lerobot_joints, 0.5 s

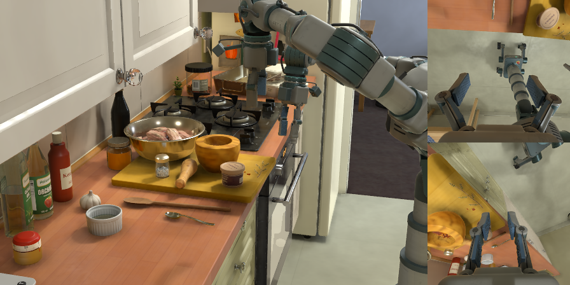R joints 97 39 -82 119 97 -86 25, 409 -76 158, 6 20 -98, -83 56 6, 32. L joints 139 41 -113 96 125 -97 51, 445 211 327, 0 0 -100, 0 -100 0, 96. Torso joints 377. Base. Camera 154 1645 741, 25 -91 -34, -96 -27 -1
{"right_j1.pos": 97.2, "right_j2.pos": 39.0, "right_j3.pos": -82.3, "right_j4.pos": 118.7, "right_j5.pos": 97.4, "right_j6.pos": -85.6, "right_j7.pos": 25.0, "right_grip.pos": 33, "left_j1.pos": 139.1, "left_j2.pos": 41.0, "left_j3.pos": -112.6, "left_j4.pos": 96.4, "left_j5.pos": 125.3, "left_j6.pos": -96.9, "left_j7.pos": 50.6, "left_grip.pos": 100, "t1.pos": 377.0, "forward.pos": 0.0, "left.pos": 0.0, "turn_left.pos": 0.0}

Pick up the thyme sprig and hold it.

{"right_j1.pos": 89.8, "right_j2.pos": 36.6, "right_j3.pos": -82.6, "right_j4.pos": 109.1, "right_j5.pos": 93.7, "right_j6.pos": -79.9, "right_j7.pos": -5.0, "right_grip.pos": 33, "left_j1.pos": 139.1, "left_j2.pos": 41.0, "left_j3.pos": -112.6, "left_j4.pos": 96.4, "left_j5.pos": 125.3, "left_j6.pos": -96.9, "left_j7.pos": 50.6, "left_grip.pos": 100, "t1.pos": 377.0, "forward.pos": 0.0, "left.pos": -0.1, "turn_left.pos": 0.0}
